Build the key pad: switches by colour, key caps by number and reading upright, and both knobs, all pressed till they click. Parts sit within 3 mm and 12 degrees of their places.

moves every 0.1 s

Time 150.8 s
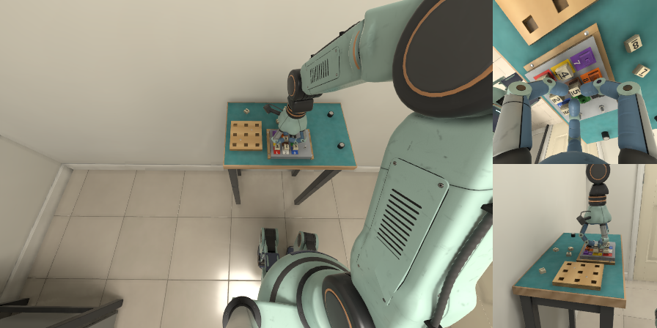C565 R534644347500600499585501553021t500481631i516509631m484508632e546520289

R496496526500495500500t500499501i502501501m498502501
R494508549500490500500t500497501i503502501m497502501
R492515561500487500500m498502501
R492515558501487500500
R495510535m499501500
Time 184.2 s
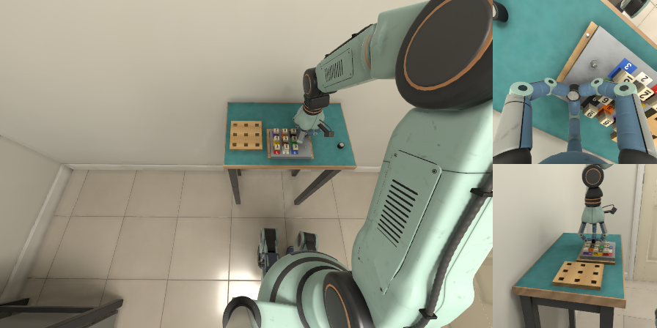C565 R552648353510600500401510496016t500482631i513507632m486507632e550523293

R500510500t500506496i492497495m508495495
R500510500499500500500t500507497i491496495m509495495
Rt500507497i489495493m511494493
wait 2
R500503500t500504499i494497497m506497497
R500498500t500500501i499500500m501500500
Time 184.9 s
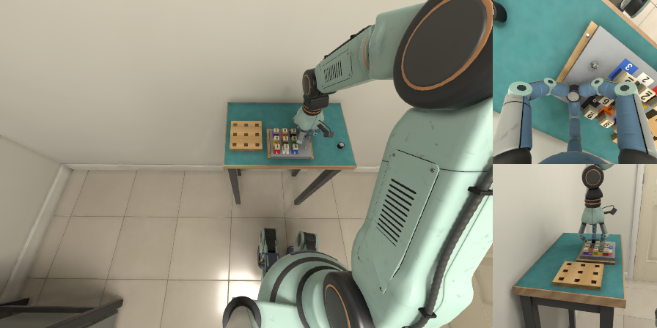C565 R552648353510599500401510496017t500482630i514507631m486507631e550524294

R500498500t500498500i502501500m498501500
R500497500t500496499i504502500m496502500
R500492500t500496499
R502487500i504502500m496502500
R509488498500501501500t500499501i503503501m497502501
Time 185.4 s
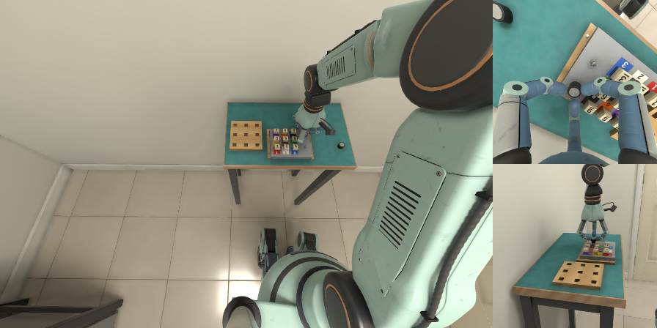C565 R552645352510600500401510496026t500477630i518509631m482509631e550522291

R520492495500502502500t500499502i503503501m497502501
R539496492500503503500
R555500488501504504500m499501501
R563506486501505505500
R560510486501505505500
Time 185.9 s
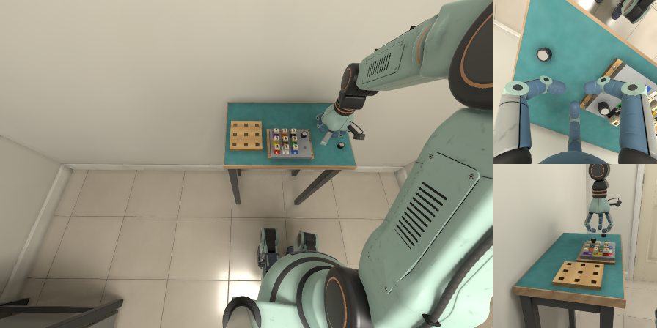C565 R574644348503600500400503502031t500476632i520512632m479511633e560520288

R546513490500503503500
R528514494500502501500
R512511497
R503506498
R500502500
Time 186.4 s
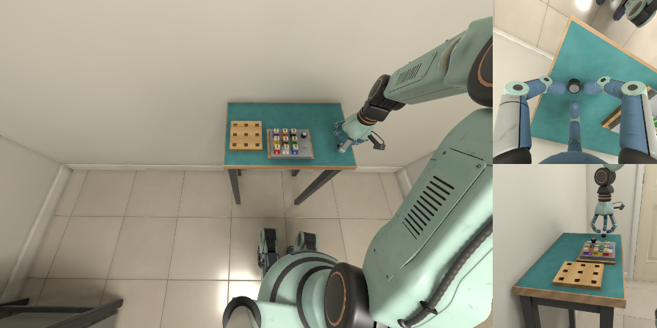C565 R588649345500600500400500506031t500476632i520512632m479512633e568523290

hold
hold
hold
hold
R500503500
R500507501
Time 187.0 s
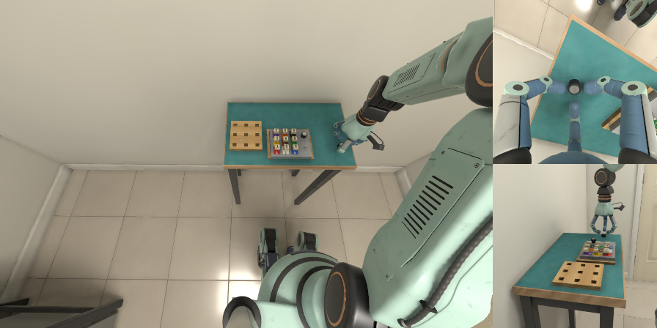C565 R588650345500600500400500506031t500476632i520512632m479512633e568524291

R500510501
R499510500t500505500i496498500m505498500
R499507500
R500503500t500505500i496498500m505498500
Rt500503501i496498501m505497500
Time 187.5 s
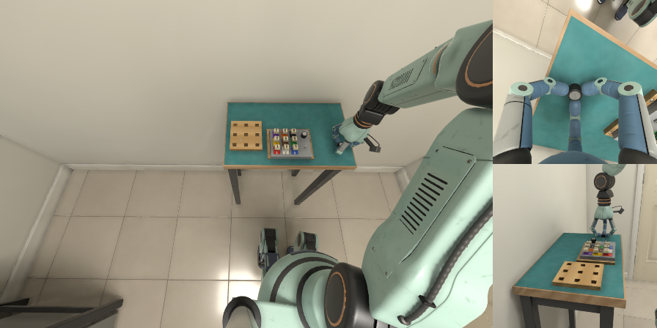C565 R588654345500600500400500505021t500482632i517510632m484510633e568526293

R500501500t500503501i496498501m504497500
Rt500503500i496497500m504497500
Rt500501499i497498498m503498498
Rt500504496i493496494m507496494
Rt500507494i489494491m511494491
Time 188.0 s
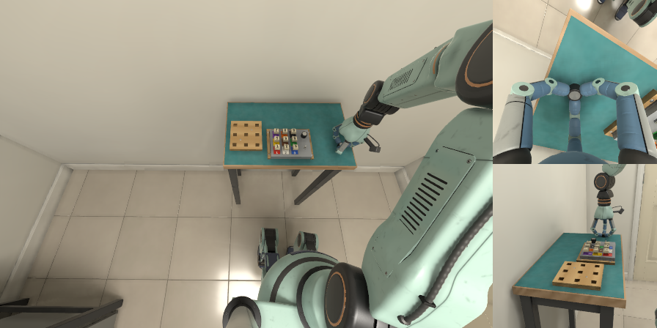C565 R588654345500600500400500506017t500483632i514508632m486507632e569526293

hold
hold
R500492500
R499483500
R492471499i490494493
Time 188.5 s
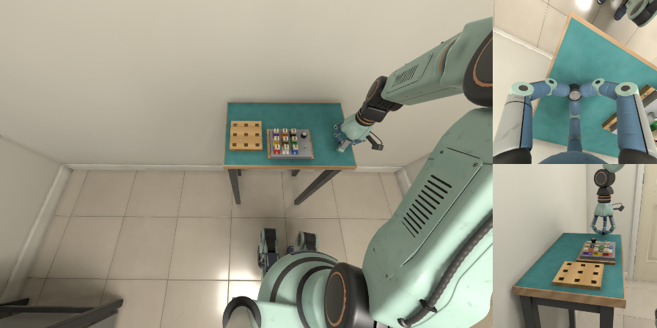C565 R588651345500600500400500506016t500483632i514508631m487507632e568524291

R480466498
R461476496t500505497i494496496m507497496
R445491494i493495496m508496496
R438500492m507497496
R440502493t500506497m508496495
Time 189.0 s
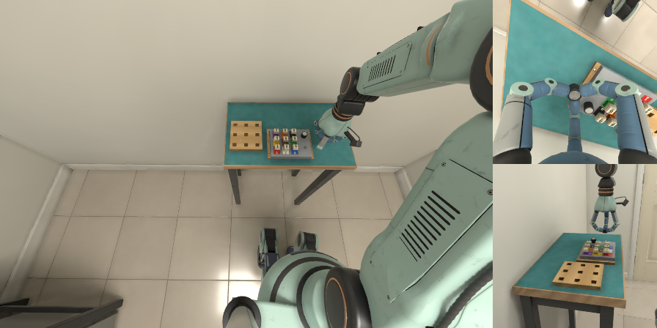C565 R562641341501600500400501506016t500483632i514508632m487507632e557516283

R455505494t500507496i492494494m509496494
R472509496i491494494m510495493
R487509499t500506496i492495495m508496494
R496505500t500505497i494496496m507497496
R500502500
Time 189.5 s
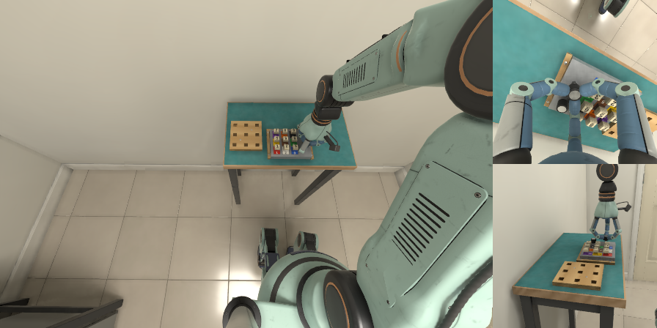C565 R552644340500600500400500506016t500483632i514508632m487507632e553516284

hold
hold
hold
hold
R501500500497500502500
R501500500494500503500
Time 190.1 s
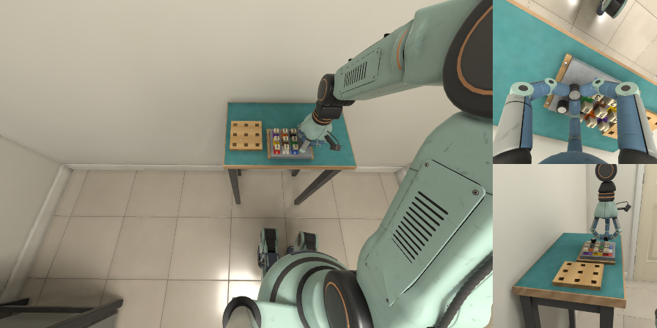C565 R552644340498600497400498506016t500483632i514508632m487507632e553517285

R501501501494500503500
R500501501496500502500
R500502500
R500503499
R500505499
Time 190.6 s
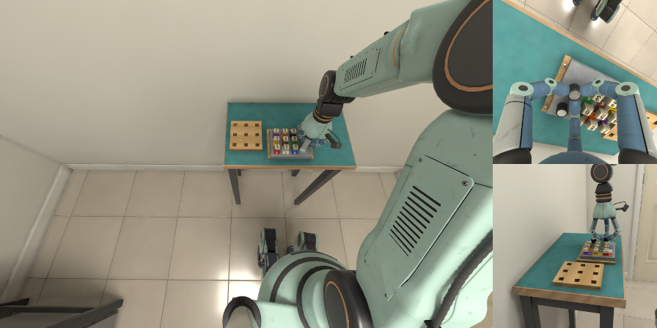C565 R552645340496600492400497506016t500483632i514508632m487507632e554519287

R500506500
R500508500
R500508500
R500508500
R500510500t500506497i493494497m507495495
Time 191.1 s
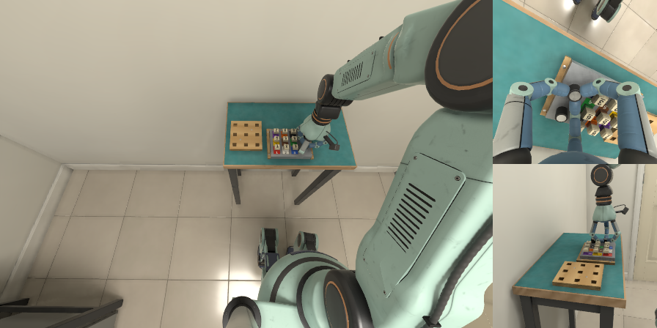C565 R552648340496600493400497506017t500483631i515508630m487508631e554520289

Rt500507497i492494497m508495495
Ri489494495m510494493
Rt500507497
hold
Rt500505497i492496497m508495495
R500502500t500502499i497498499m503498498
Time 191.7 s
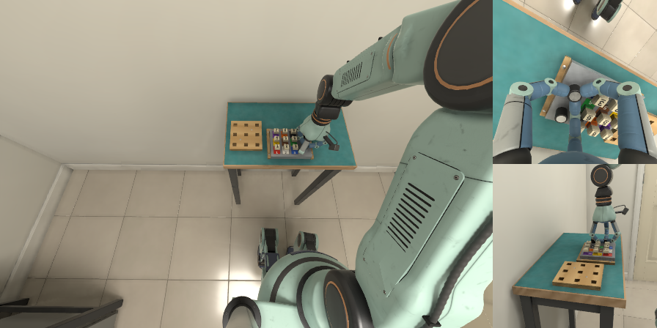C565 R552648340496600493400497506017t500483631i515508629m487508631e554520290

R500498500t500499500i501500500m499500500
R500497500t500497500i503502500m497502500
R500497499501500499500t500495500i503502500m496502500
R500491499504500498500m497502500
R499483499507500497500i501501501m496503501
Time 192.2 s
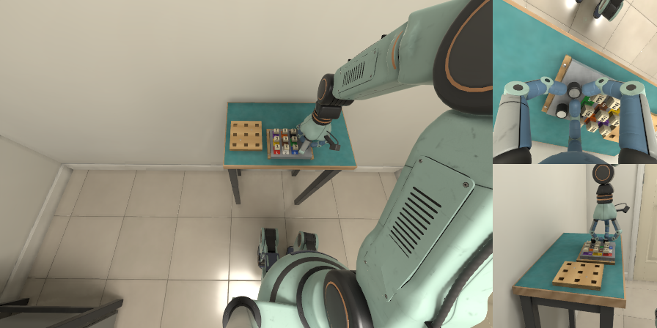C565 R552645340498600496400498506026t500478631i518510630m483510631e553519287

R498472500506500497500t500499501i502501502m496502501
R495462501t500499501i502501502
R489457502t500499501
R483456502i501501501
R478461502
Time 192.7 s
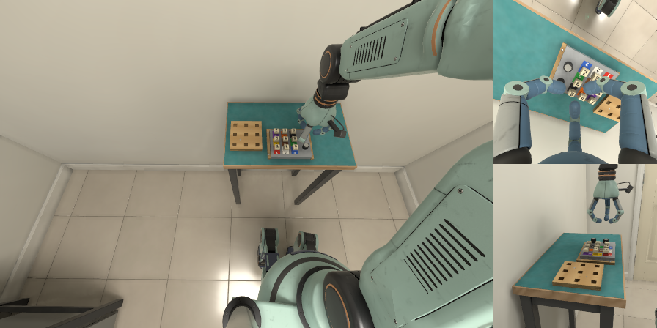C565 R546624341500600501400500506030t500476632i520511632m480511632e551510273

R474466503
R476476503
R482485502
R490493502i501500500
hold
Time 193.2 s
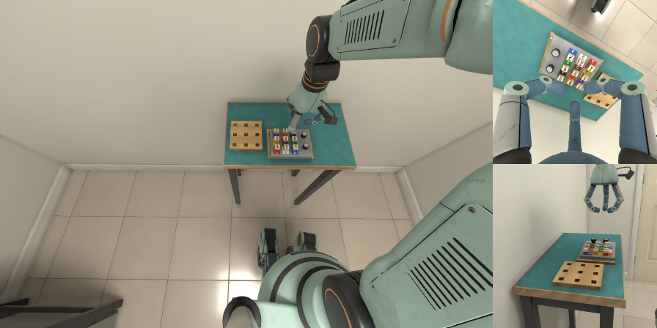C565 R537615342500600500400500506031t500476632i520512632m480511632e549508269

hold
hold
hold
hold
hold
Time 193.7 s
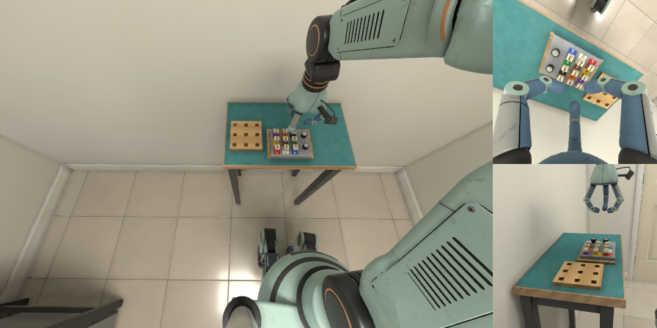C565 R537615342500600500400500506031t500476632i521512632m480511632e549508269

hold
hold
hold
hold
hold
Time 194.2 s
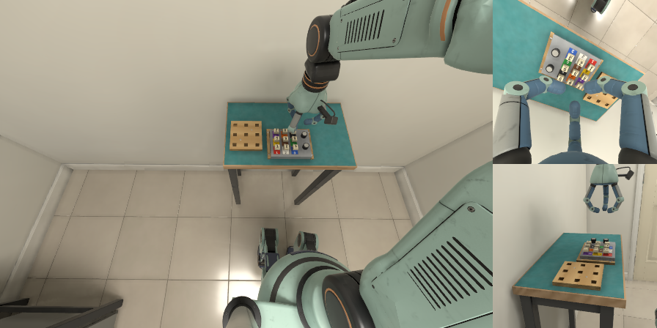C565 R537615342500600500400500506031t500476632i521512632m480511632e549508269

done
